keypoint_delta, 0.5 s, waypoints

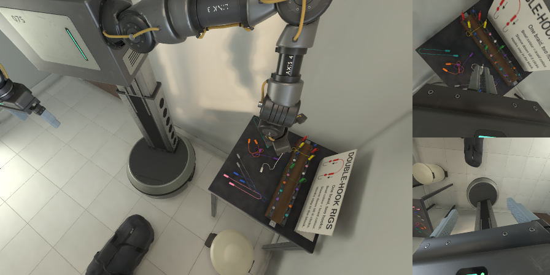R -532 500 355, 0 100 0, -97 0 25, 110. L 263 676 338, 40 91 6, 14 0 -99, 7. Base. Camera 1689, -2 87 49, 100 3 0

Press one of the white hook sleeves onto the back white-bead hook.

R500500500 L534596476559462505562463496
